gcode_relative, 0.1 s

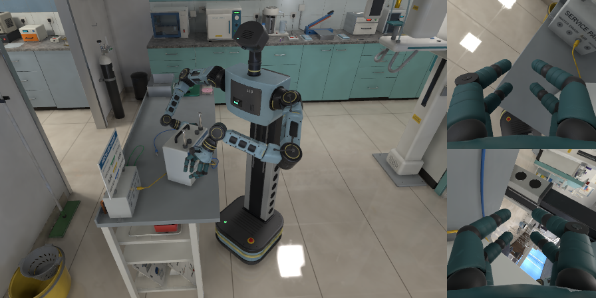R 158 -328 959, -62 63 -47, -60 1 80, 26, tips 19 -21 131, 19 21 131, -19 21 131, -19 -21 131. L 557 67 1130, 53 -24 -81, -17 -97 17, 25, tips 19 21 131, 19 -21 131, -19 -21 131, -19 20 132. Base. Camera 1118 783 1928, -59 -55 -60, -68 73 -1

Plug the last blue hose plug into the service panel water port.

T1 G91 G1 X20.2 Y-16.9 Z-1.2 A-4.0 B-2.8 C-0.2 S25.6
